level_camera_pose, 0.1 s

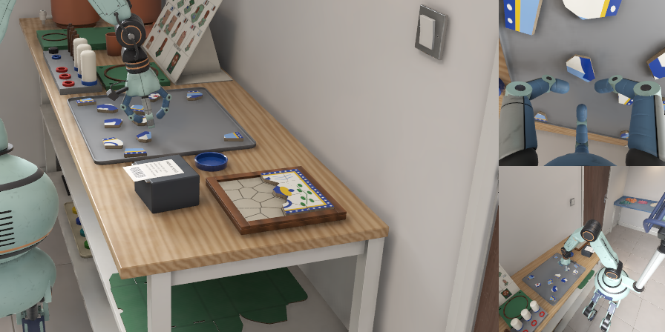R -224 768 1897, 18 98 7, -20 -4 98, 42, tips 0 -29 132, 25 14 133, -25 15 133. Base. Camera 813, 2 42 91, 100 -4 0
R444692724518598507480496598042t500500500i500500500m500500500 B500500500

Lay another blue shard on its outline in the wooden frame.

R433692737518598508484495599042i499500500
